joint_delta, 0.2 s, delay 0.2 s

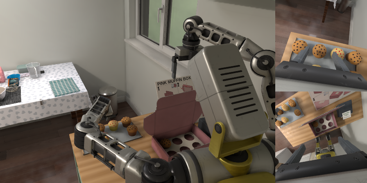R joints 147 -1 -130 51 -25 105 -141, 440 -36 1327, 0 0 -100, 0 -100 0, 110. L joints 91 41 -102 63 76 -55 39, 668 344 982, 52 10 -85, 19 -98 0, 76. Torso joints 448. Base. Camera -343 373 1711, 85 -21 -48, -23 -97 0

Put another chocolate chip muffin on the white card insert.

R500502500505500497501500 L458471488445504549489494 T501 B500500500
